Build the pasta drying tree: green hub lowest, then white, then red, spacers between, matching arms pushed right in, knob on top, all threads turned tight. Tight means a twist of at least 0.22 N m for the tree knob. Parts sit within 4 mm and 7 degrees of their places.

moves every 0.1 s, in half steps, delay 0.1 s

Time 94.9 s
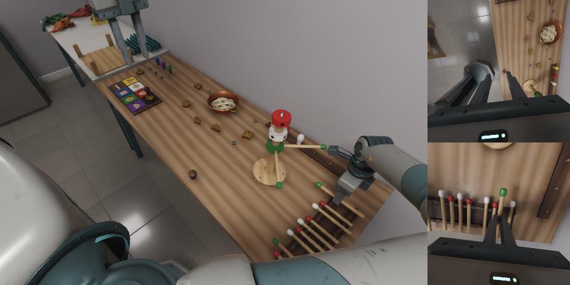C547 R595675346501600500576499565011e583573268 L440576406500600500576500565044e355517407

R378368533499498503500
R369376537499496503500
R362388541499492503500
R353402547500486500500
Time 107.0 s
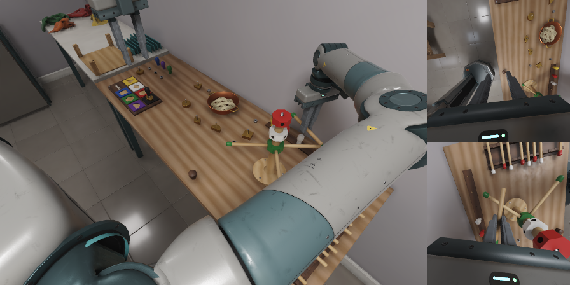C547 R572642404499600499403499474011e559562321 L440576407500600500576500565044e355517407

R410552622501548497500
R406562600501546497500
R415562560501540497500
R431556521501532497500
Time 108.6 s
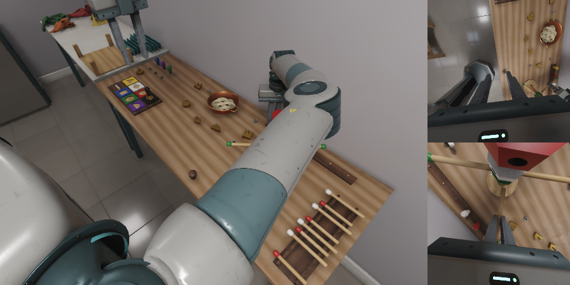C547 R552657418500600499400500508011e545571335 L440576407500600500576500565044e355517407

hold
hold
hold
hold
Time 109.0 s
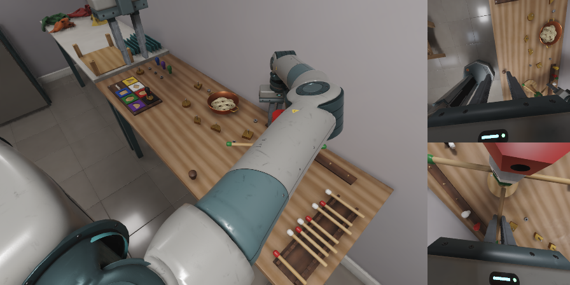C547 R552657418500600499400500508011e546570334 L440576407500600500576500565044e355517407

R498498494
R497498491
R497496486
R498496482
R498496477
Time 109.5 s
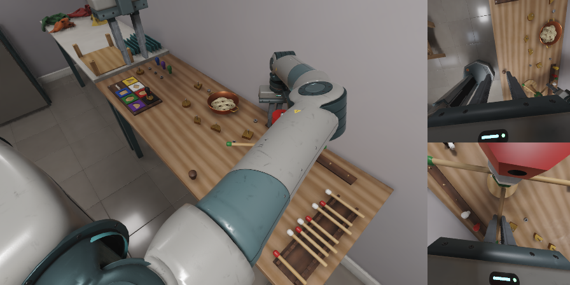C547 R552657416500600499400500508011e547570333 L440576407500600500576500565044e355517407

R497498474
R497498469
R497498461
R496498459
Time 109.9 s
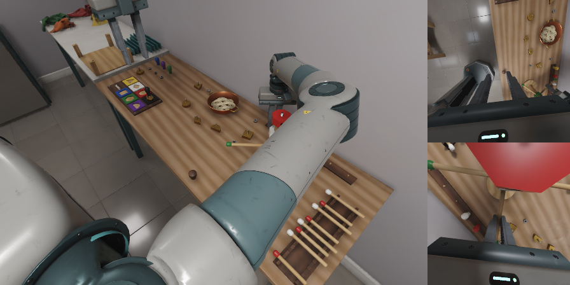C547 R551657414501600501400501508011e551568330 L440576407500600499576500565044e355517407

R497500463
R497500469
hold
hold
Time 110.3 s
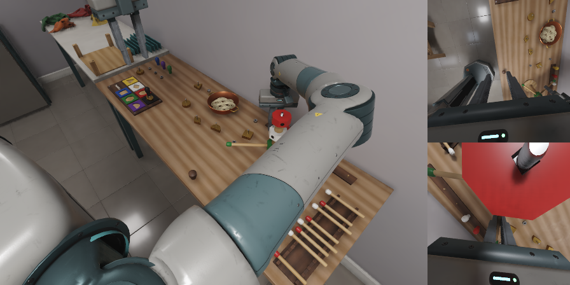C547 R551657411500600502400500508011e554567327 L440576407500600500576500565044e355517407

hold
hold
R500500483
R502500482
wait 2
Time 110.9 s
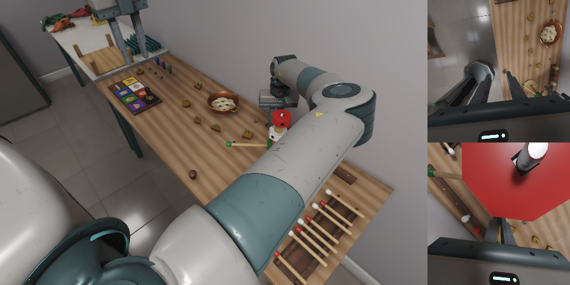C547 R551657411500600502400500508011e554567326 L440576407500600500576500565044e355517406

hold
R500498489
R500498494496500501513
R499498496
hold
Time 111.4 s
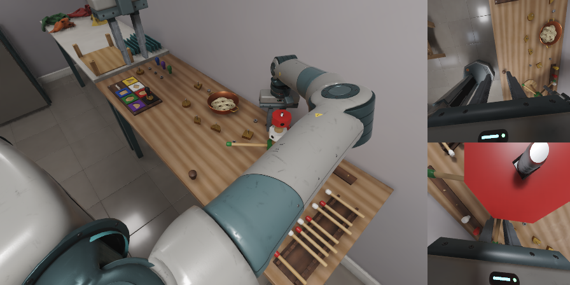C547 R552656410500600500400500508024e554567327 L440576406500600500576500565044e355517407

hold
R498496501
R499480498
R501458496500502500500
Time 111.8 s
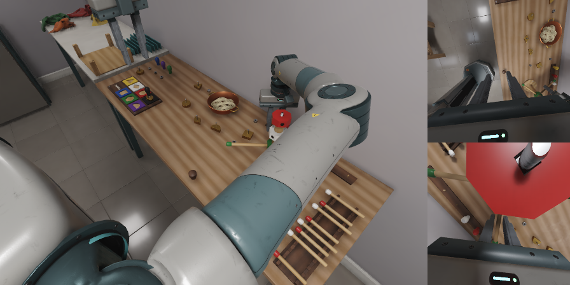C547 R551656411500600500400500508024e553567328 L440576407500600500576500565044e355517407

R512434485500510500500
R525420474500524500500
R550420450500550500500
R575432426500574500500e551452435
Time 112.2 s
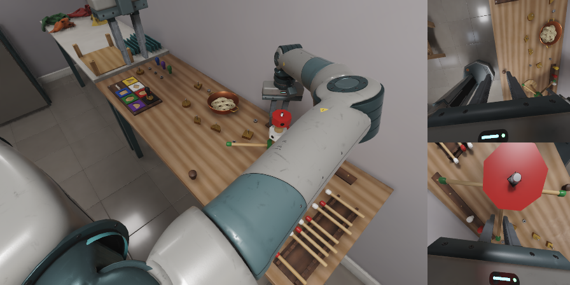C547 R554645408500600500402500519024e557561324 L440576407500600500576500565044e355517407

R595454409500592500500e560462419
R603474397500602500497e561470410
R603498391500606500500
R600518388498608501500
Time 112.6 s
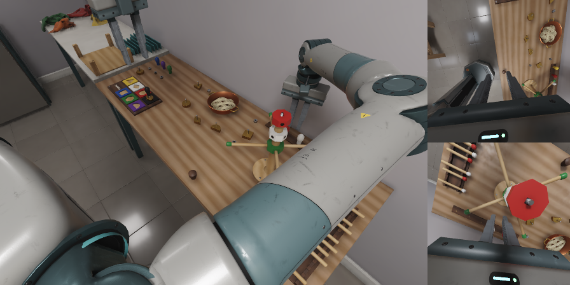C547 R570640393500600500426500567021e567554309 L440576407500600500576500565044e355517407

R595536387500608500500
R593552386500608500500
R589566387500608500500
R586576390500610500497
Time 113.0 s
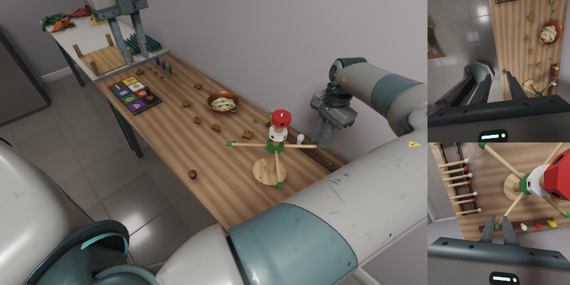C547 R588649373500600500484499599021e576556293 L440576407500600500576500565044e355517407

R584582397500610500500e527534439
R584590402498608501500
R581598405498608501500
R578608410499606498500
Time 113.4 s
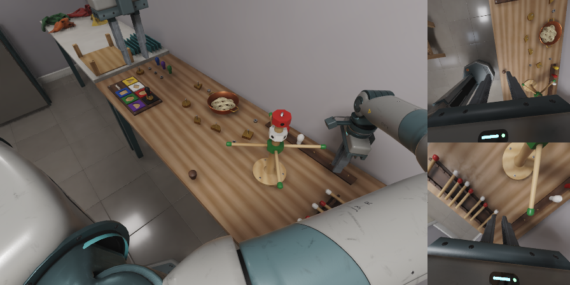C547 R600662359499600500537500593018e580562282 L440576407500600500576500565044e355517407

R568612422499592498500
R552612439499572498500
R533594461499546498500
R516572479
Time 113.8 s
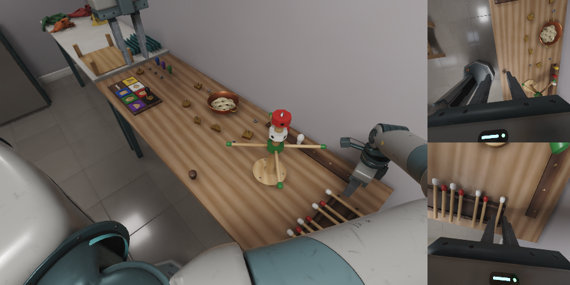C547 R610681348500600500575501567018e581572279 L441576406500600500576500565044e355517407

R505540492501510497500
hold
hold
R497500499500500500500
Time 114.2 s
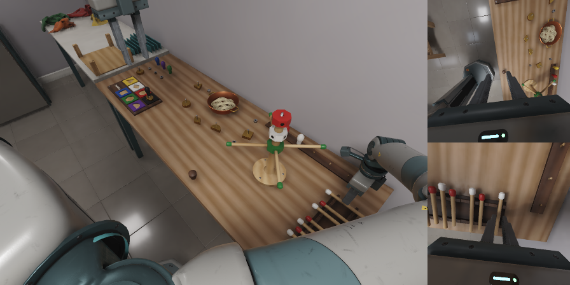C547 R611685348500600500576500565018e581575279 L440576407500600500576500565044e355517407

R497498499
hold
hold
hold
hold
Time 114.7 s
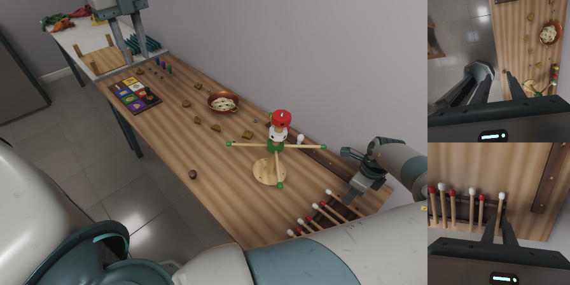C547 R611685348500600500576500565018e581575279 L440576407500600500576500565044e355517407

R494496502
hold
R494496502
hold
hold
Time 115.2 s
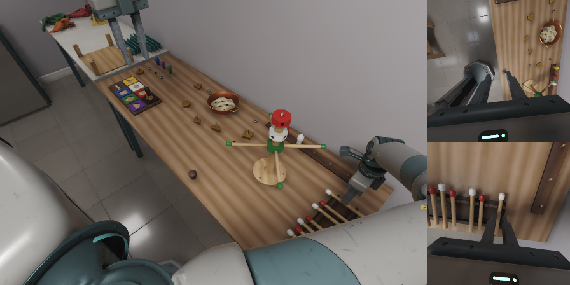C547 R610685348500600500576500565018e581575280 L440576407500600500576500565044e355517407

hold
R497508499
R497520499
R497534499
R497542499
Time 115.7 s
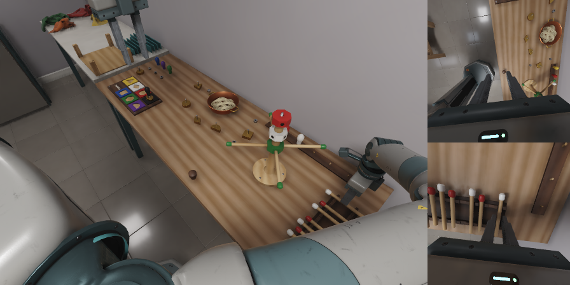C547 R610688348500600500576500565018e580577280 L440576407500600500576500565044e355517407

R499538498
R499530498
R499516498
R497508499
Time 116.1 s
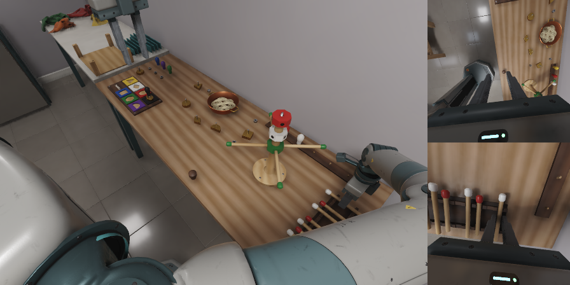C547 R610694348500600500576500565018e579581282 L440576407500600500576500565044e355517407

hold
R497498499500500500482
hold
hold
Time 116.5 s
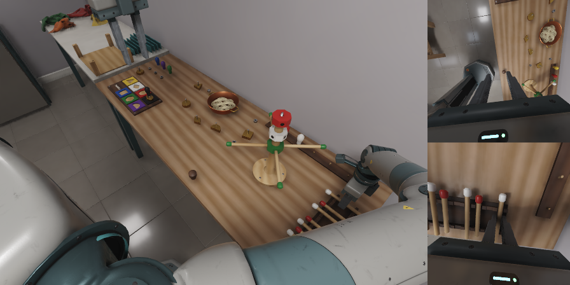C547 R610694348500600500576500565011e579581282 L440576407500600500576500565044e355517407

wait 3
R498478501
R496454499500496500500
R491420499500480500500
R484396497500462500500e511434477
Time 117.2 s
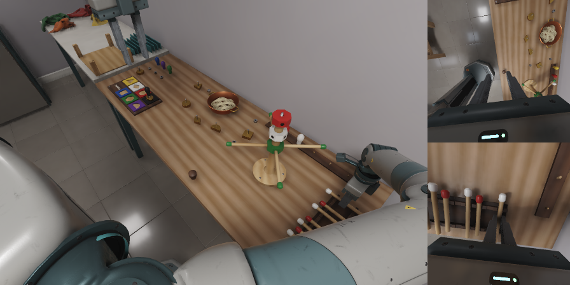C547 R610691348500600500576500566011e580578280 L440576407500600500576500565044e355517407

R474382499500434500500
R466380500500412500500
R460388500500398500500
R460398500500392500500
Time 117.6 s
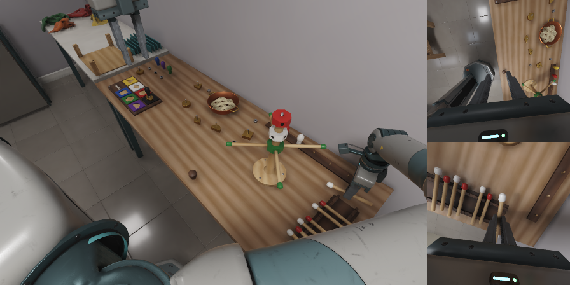C547 R606673348500600500547500588011e582566274 L440576406500600500576500565044e355516407

R461412499498392501500
R463424498498390501500
R466436500498390501500
R468446501501390502500e498476490
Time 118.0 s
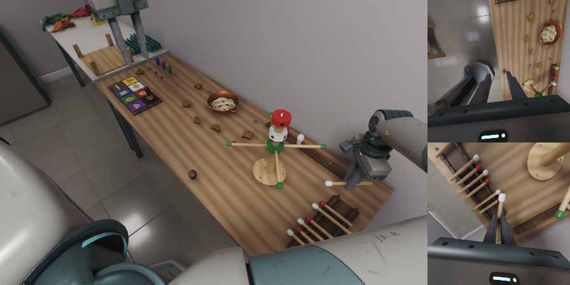C547 R600658348500600500480500598011e583560270 L440576407500600500576500565044e355516407

R470454500501390502500
R472462499500390500500
R469466503500388500500
R467468508500388500500
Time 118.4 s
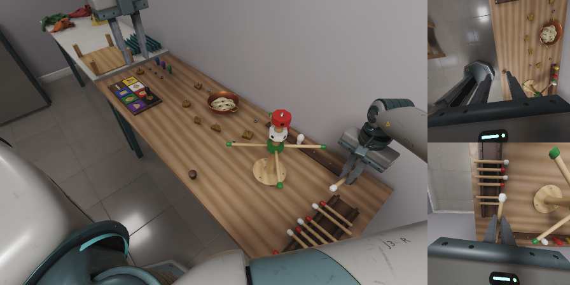C547 R596652348500600500433500574011e583557268 L440576407500600500576500565044e355517407

R460468512500390500500
R453466517500390500500e496488518
R445462524500390500500e494484525
R438462529498390501500e493484532
